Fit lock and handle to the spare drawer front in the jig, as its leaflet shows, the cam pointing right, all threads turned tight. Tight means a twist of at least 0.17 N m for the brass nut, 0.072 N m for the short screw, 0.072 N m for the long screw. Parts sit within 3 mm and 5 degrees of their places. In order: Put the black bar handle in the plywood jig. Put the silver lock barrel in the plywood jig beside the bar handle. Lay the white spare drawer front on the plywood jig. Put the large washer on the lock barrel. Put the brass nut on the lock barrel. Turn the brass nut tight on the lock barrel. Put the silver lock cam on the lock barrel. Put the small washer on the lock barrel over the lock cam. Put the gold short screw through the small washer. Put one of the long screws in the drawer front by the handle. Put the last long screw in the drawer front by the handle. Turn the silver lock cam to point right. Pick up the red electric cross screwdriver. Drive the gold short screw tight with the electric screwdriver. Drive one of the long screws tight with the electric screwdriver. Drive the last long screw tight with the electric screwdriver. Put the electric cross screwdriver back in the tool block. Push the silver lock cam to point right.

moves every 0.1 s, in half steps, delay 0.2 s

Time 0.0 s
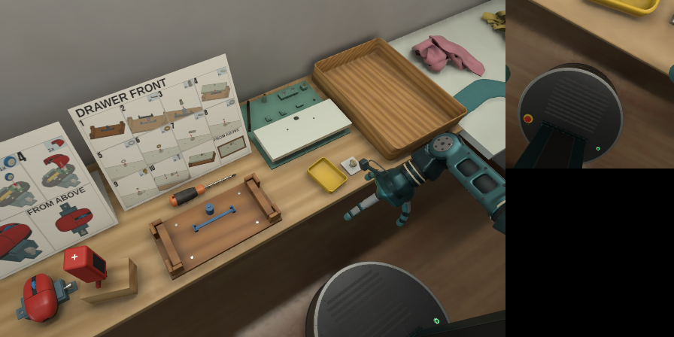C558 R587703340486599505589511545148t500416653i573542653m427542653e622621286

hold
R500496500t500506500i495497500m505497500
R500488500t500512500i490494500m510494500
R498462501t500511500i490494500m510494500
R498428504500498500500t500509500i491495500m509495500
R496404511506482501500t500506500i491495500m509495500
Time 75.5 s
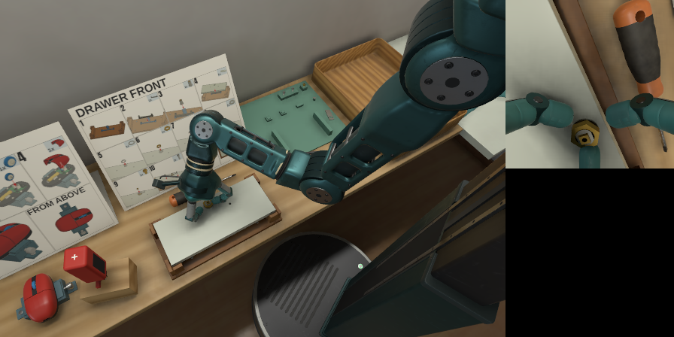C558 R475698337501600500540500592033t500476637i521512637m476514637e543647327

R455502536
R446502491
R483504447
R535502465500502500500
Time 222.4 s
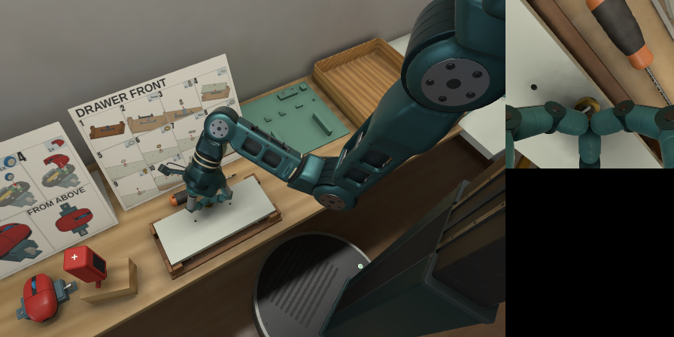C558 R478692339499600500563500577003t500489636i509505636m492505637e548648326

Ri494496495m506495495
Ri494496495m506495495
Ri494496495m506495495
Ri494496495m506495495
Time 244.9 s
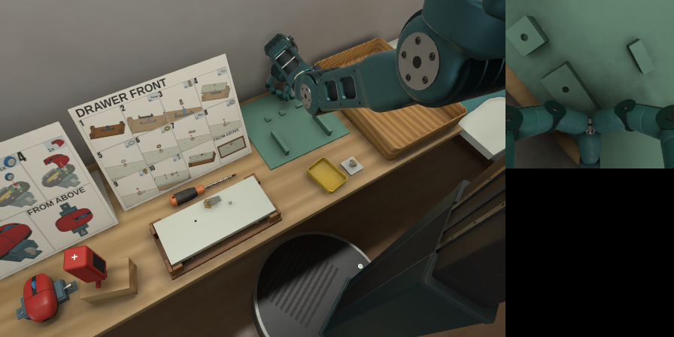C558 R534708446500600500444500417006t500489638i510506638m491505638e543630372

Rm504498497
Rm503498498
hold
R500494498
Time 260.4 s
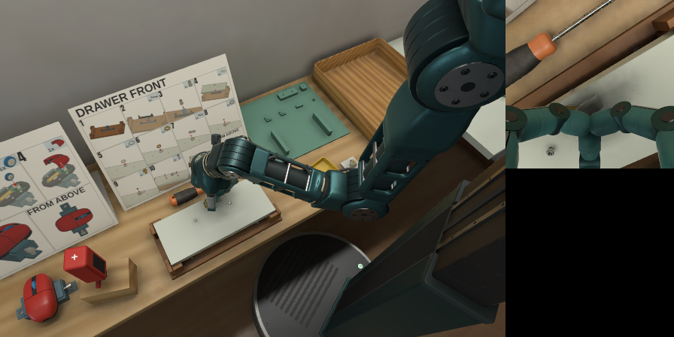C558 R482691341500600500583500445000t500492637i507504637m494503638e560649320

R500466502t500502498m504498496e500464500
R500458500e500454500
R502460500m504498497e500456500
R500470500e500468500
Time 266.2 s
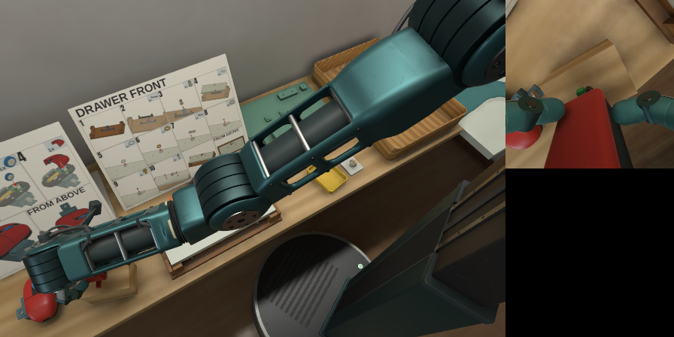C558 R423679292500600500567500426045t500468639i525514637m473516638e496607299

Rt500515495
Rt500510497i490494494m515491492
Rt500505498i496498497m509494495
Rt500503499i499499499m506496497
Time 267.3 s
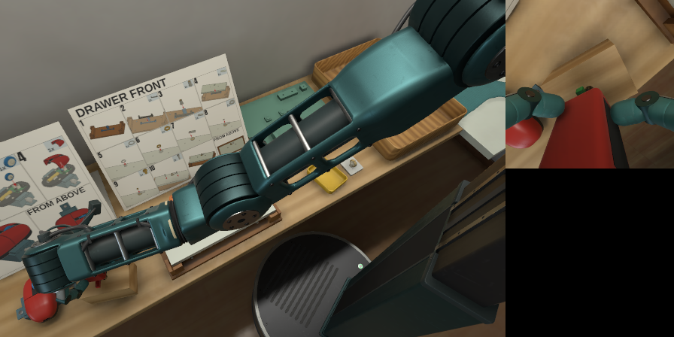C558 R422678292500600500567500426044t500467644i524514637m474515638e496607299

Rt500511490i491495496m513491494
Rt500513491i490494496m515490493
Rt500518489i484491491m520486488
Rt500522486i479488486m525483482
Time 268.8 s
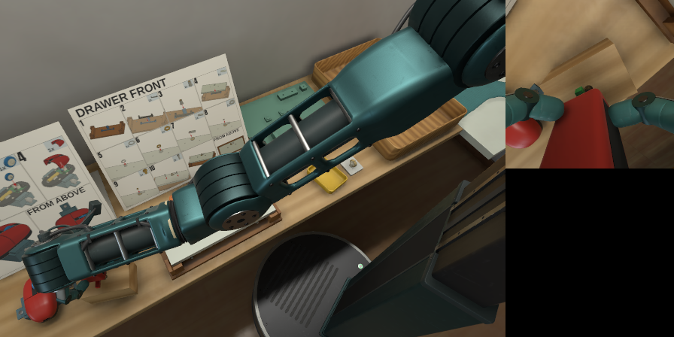C558 R423679292500600499567499426042t500467640i522513637m474515639e496607299

R502456500m525482481
R502442500m525481481
R502424501m525481481
R505412505500500502500m525481481
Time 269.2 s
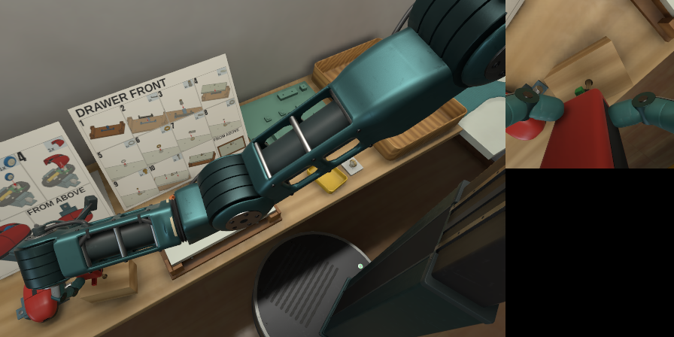C558 R423673292500600500567500426042t500467639i522513637m474515639e497608300

R516418515499500511500i480488486m525481480
R533440525496504524500m525481480
R549460539494508534500m525481480
R561466549492510541500i480488487m524481481
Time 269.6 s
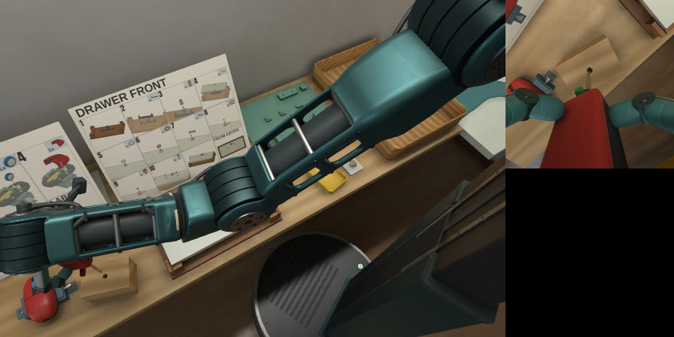C558 R424656293496600499567502426042t500467639i522513637m474515639e500611300

R573472560493510539500m524481481
R583476570496512532500i481488487m525481480
R589484577499512521500i481488487m525481480
R591490578500512510500i481488487m524481480
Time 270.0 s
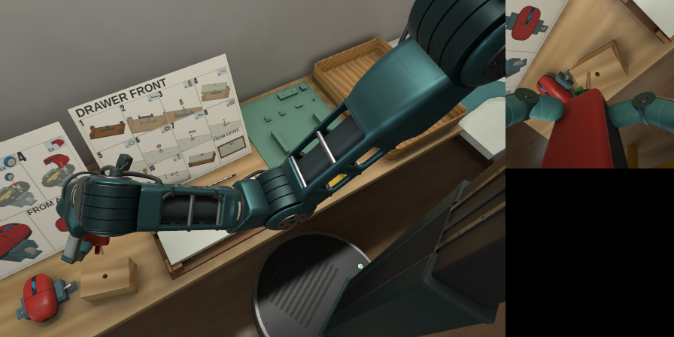C558 R435649302470595496560516422042t500467639i522513637m474515639e519628308

R591498578501514498500i481488487m524481480
R591504578503514489500t500521487i481488487m524481480
R588512579503512472500i481488487m524480480
R583520578501510452500i481488487m524480480
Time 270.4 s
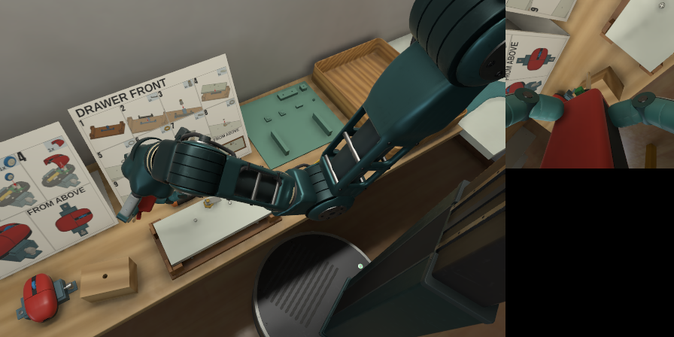C558 R454647318461592499551521417042t500467639i522513637m474515639e538637316

R571524569497508447500i481488487m524480480
R554528553495504454500i481488488m524480480
R533520533497502470500i481488488m524480480
R514508515i482488488m524480480
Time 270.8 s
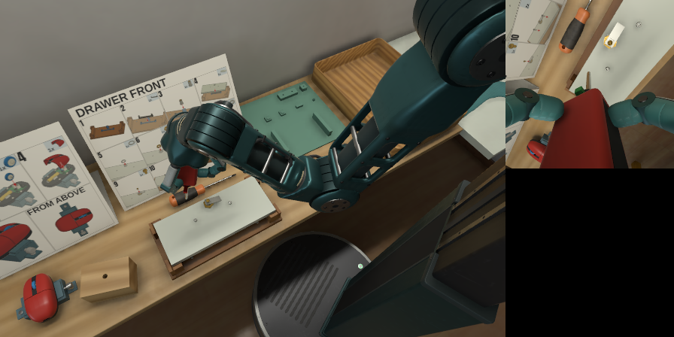C558 R473651334487599500549507413042t500467640i522513637m474515639e540637320

R503500503501500496500i482488488m524480479
Ri482488488m524480479
Ri482488488m524480479
R498504499i482488488m524480479
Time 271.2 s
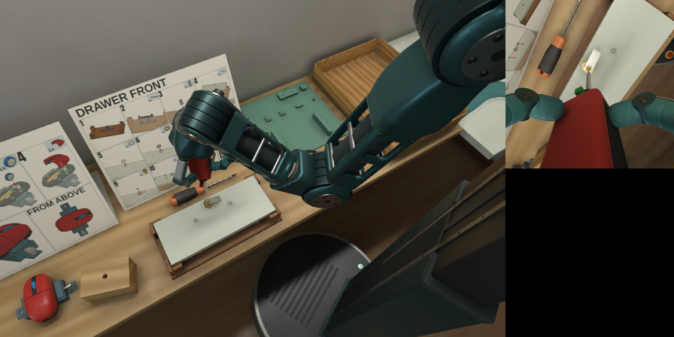C558 R478654338500600499548499412042t500467640i522513637m474515639e538637321

R497514497i482488488m524480479
R499520496i482488488m524480479
R500520498i482488488m524479479
R500518500i482488488m524479479
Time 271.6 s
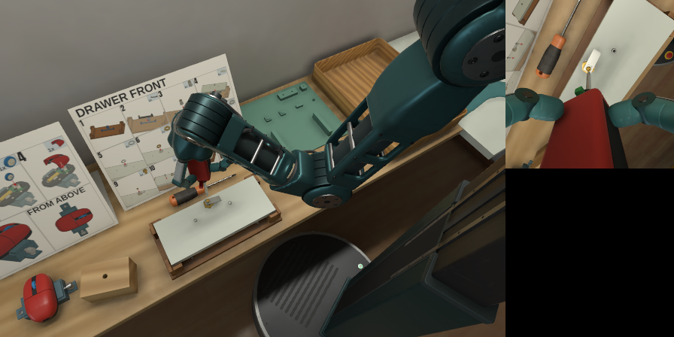C558 R477656338501600499548499412042t500467640i522513637m474515639e539637321

R500514500i482488488m524479479
R500512500i483488488m524479479
R500510500i483488488m524479479
R500510500i483488489m524479479
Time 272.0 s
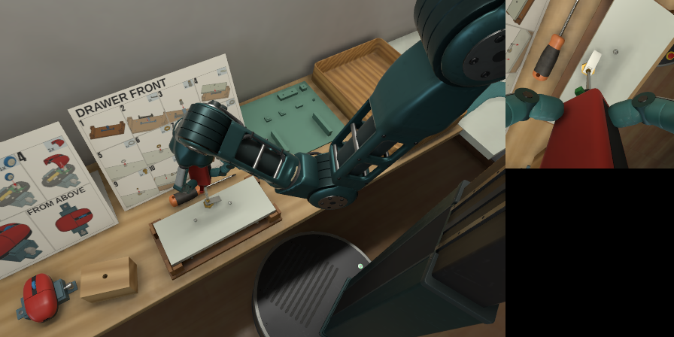C558 R477660338501600499548499412042t500467640i522513637m474515639e541637321

R502508500i483488489m524479479
R502510500500500500500i483488489m524479479
Ri483488489m524479479
R500512500t500521488i483488490m524479479
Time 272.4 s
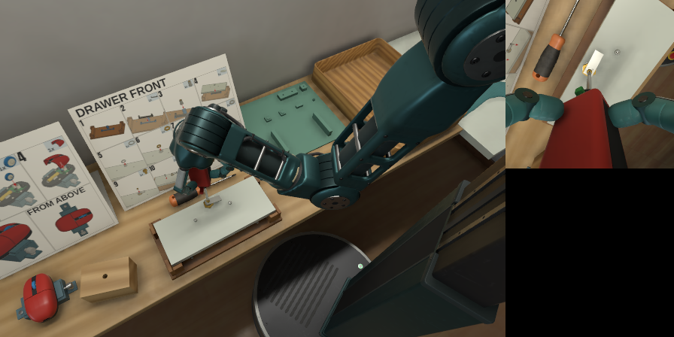C558 R477661338500600499548499412042t500467639i522513636m474515639e542638321

Ri483488490m524479479
Ri484488490m524479479
Ri484488490m524479479
R502512500i484488490m524479479
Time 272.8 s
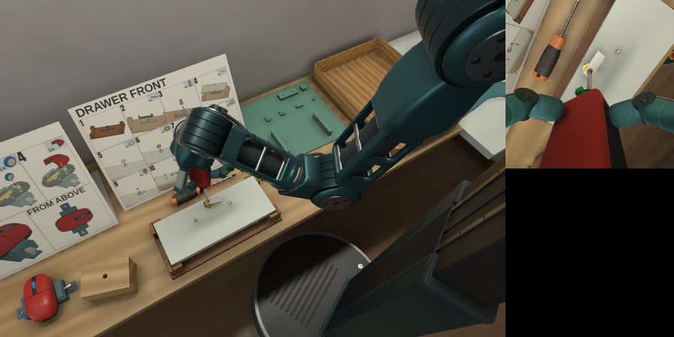C558 R477661338500600499548500412042t500467639i522513636m474515638e542638321

Ri484489490m523478479
Ri484489490m523478479
Ri484489490m523478479
Ri484489490m523478479
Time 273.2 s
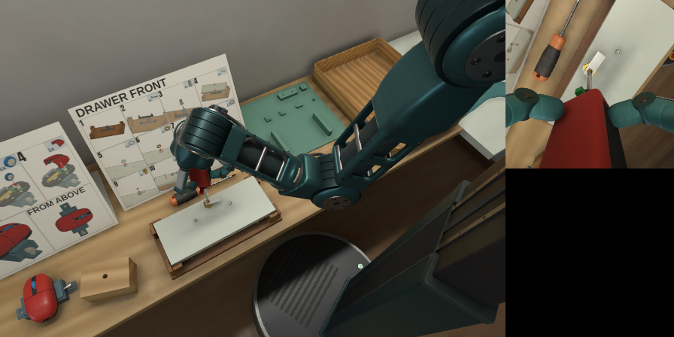C558 R477662338500600499548500412042t500467639i522513636m474515638e542638321

R502512500i484489490m523478478
Ri484489490m523478478
Ri485489491m523478479
Ri485489490m523478478
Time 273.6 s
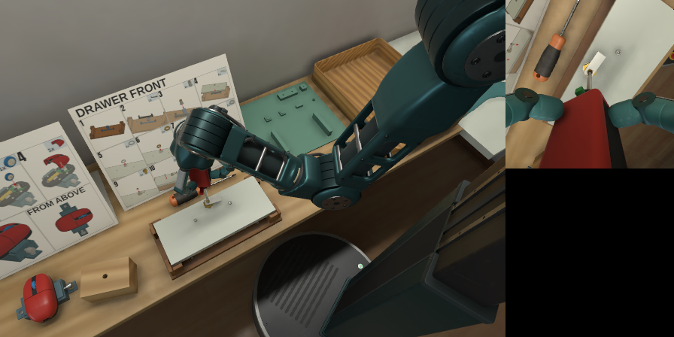C558 R477662338500600499548500412042t500467639i522513636m474515638e542638321

Ri485489491m523478478
Ri485489491m523478478
R502512500i485489491m523478478
Ri485489491m523478478
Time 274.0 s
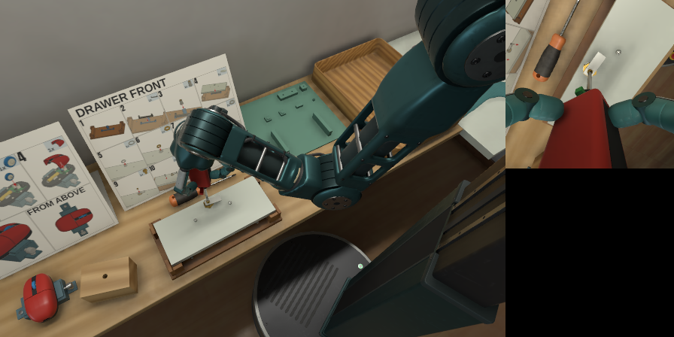C558 R477662338500600499548500412042t500467639i522513636m474515638e542638321

Ri485489491m523478478
Ri485489491m523478478
Ri485489491m523478478
Ri485489491m523478478
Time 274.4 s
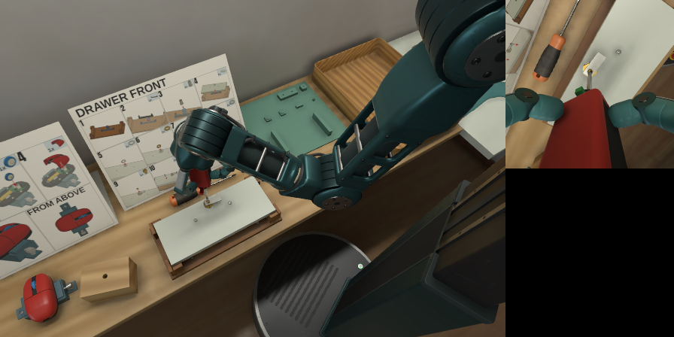C558 R477662338499600499548500412042t500467639i522513636m474515638e542638321

R502512500i485488491m523478478
Ri485488491m523478478
Ri485488491m523478478
Ri486488491m523478478
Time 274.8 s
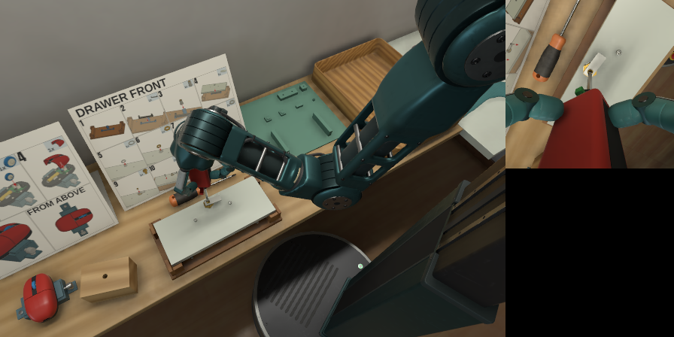C558 R477662338499600499549500413042t500467640i522513636m474515638e542638321

Ri486489491m523478479
Ri486489491m523478479
Ri486489491m523478479
Ri487489491m523478479
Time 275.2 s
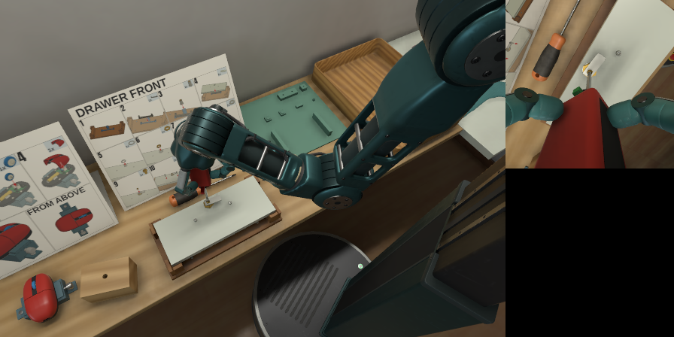C558 R477662338500600499550499413042t500467640i521512636m474515638e543638321

R502512500i487489491m523478479
Ri487489491m523478479
Ri487488491m523479479
Ri487488491m523479479
R502510500500500498500i487488491m523479479
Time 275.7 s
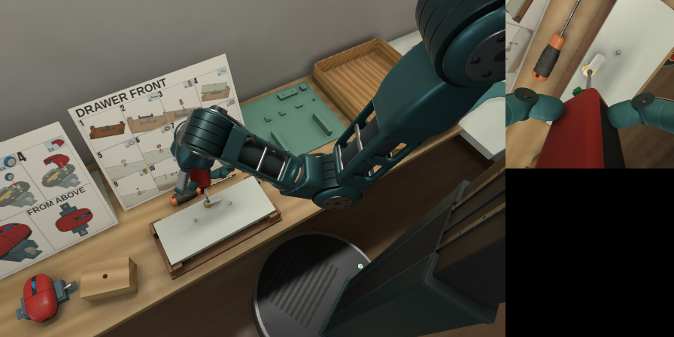C558 R477662338500600499550499413042t500467639i521512636m474515638e543638321

R502508500500496498500i487488491m523479479
R502504500500492498500i487488491m523479479
R502500500500490498500i487488491m523479479
R502496500500492500500i487488491m523479479
R502490500498496500500i487488491m523479479
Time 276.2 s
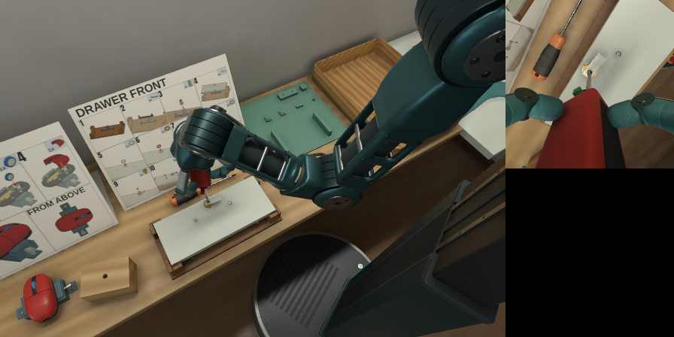C558 R477662338500600499552499415042t500467640i521512636m474515638e543638321

R502482500i487488491m523479479
R500476500i487488491m523479479
R516476500500504500500i487488491m523479479
R546476501500512500500i487488491m523479479
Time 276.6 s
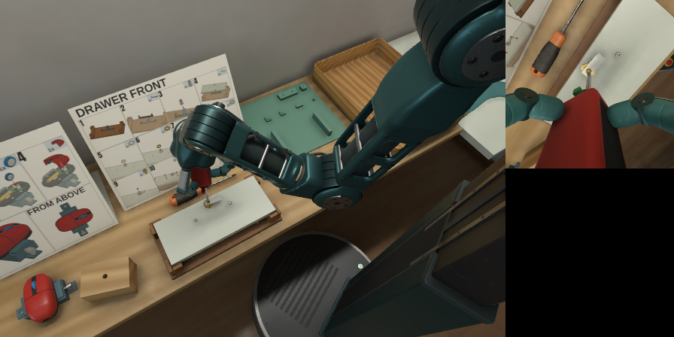C558 R477661338500600499556499417042t500467640i521512636m474515638e543638321

R565486503500518500500i487488491m523479479
R569498504500520502500i487488491m523479479
R550504502500516500500i487488491m523479479
R523504501i487488491m523479479
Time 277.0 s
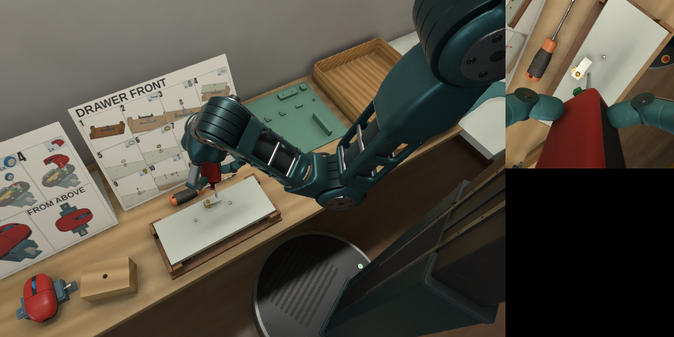C558 R485656338500600499549499413042t500467640i521512636m474515638e547638321

Ri488488491m523479479
Ri488488491m523479479
Ri488488491m523479479
Ri488488491m523479479
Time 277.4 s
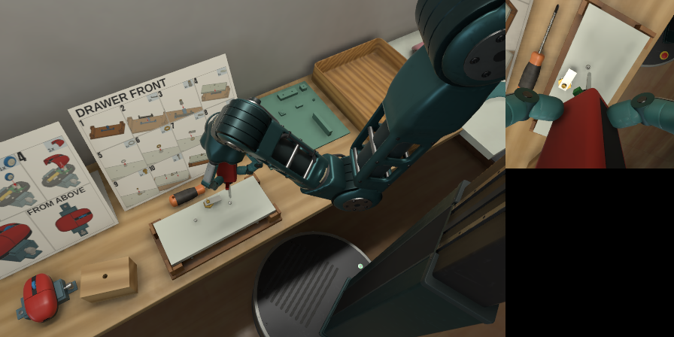C558 R492657338499600499543499410042t500467640i521512636m474515638e552639320

R502500500i488488491m523479479
R500510502i488488491m523479479
R500522502i488488491m523479479
R500524502i488488491m523479479
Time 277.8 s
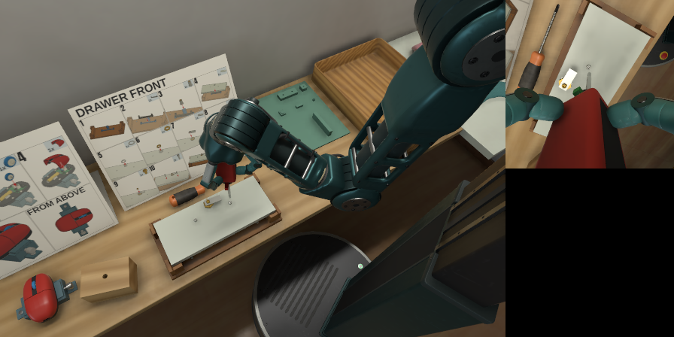C558 R491657338500600499543499410042t500467640i521512636m474515638e552639321

R500520502i488488491m523479479
R500516500500500502500i488488491m523479479
R500514500i488487491m523479479
R500510500i488487491m523479479
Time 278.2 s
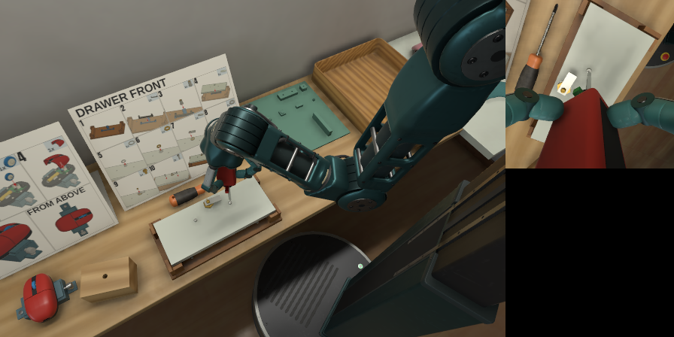C558 R491662339500600499543499410042t500467640i521512636m474515638e555639320

R500510500i488487491m523479479
R500510500i488487491m523479479
R502512500i488487492m524479479
R502514500i488487492m524479479
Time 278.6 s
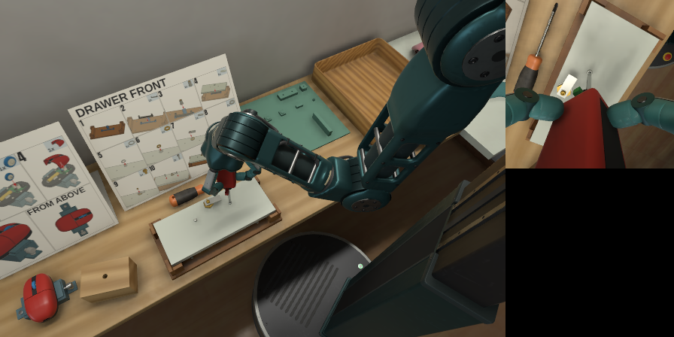C558 R491665339499600499543499410042t500467640i521512636m474515638e557639320

R500514500i488487492m524479479
Ri488487492m524479479
R500514500i488487492m524479479
Ri488487492m524479479
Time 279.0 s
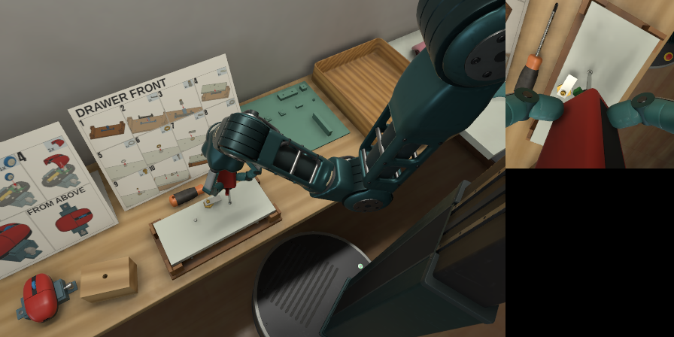C558 R491665339498600499543500410042t500467639i521512636m474515638e557639320

Ri488487492m524479479
Ri488487492m524479479
R500514500i488487492m524479479
Ri488487492m524479479
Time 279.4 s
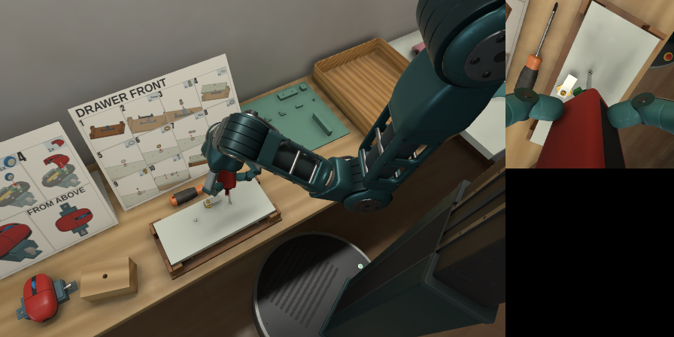C558 R491665339499600499543500410042t500467639i521512636m474515638e557639320

Ri488487492m524479479
Ri488487492m524479479
R500514500i488487492m524479479
Ri488487492m524479479
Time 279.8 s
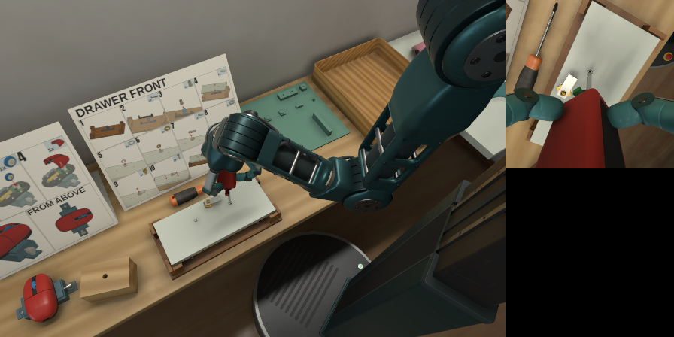C558 R491665339499600499543500410042t500467639i521512636m474515638e557639320

Ri488487492m524479479
Ri488487492m524479479
R502514500i488487492m524479479
Ri488487492m524479479
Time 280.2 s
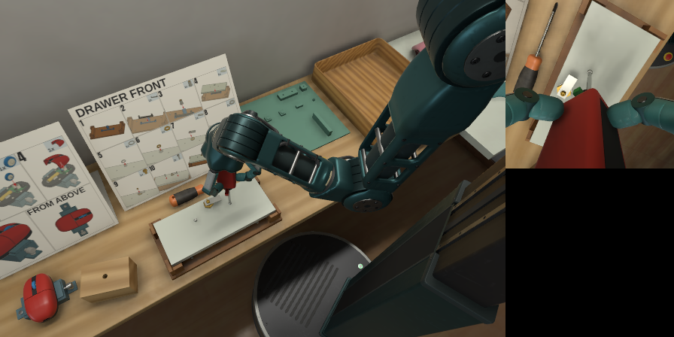C558 R491665339499600499543499410042t500467639i521512636m474515638e557639320

Ri488487492m524479479
Ri488487492m524479479
Ri488487492m524479479
Ri488487492m524479479
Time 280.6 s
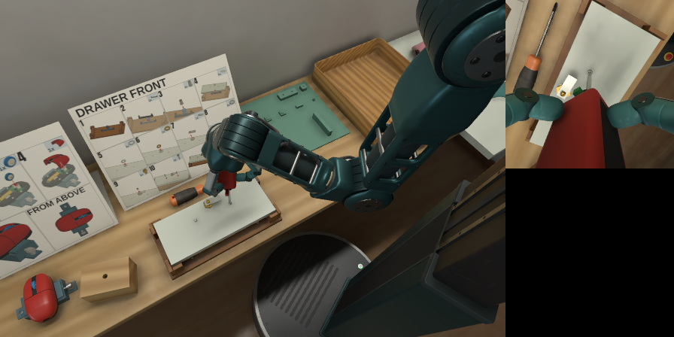C558 R491666339498600499543500410042t500467639i521512636m474515638e557639320

R500514500i489487492m524479479
Ri489487492m524479479
Ri489487492m524479479
Ri489487492m523479479
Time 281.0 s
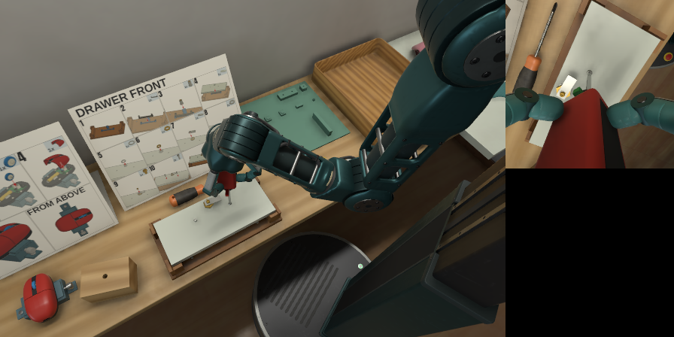C558 R491666339499600499543500410041t500467640i521512636m474515638e558639320

Ri489487492m523479479
Ri489486492m523479480
Ri489486492m523479480
Ri489486492m523479480
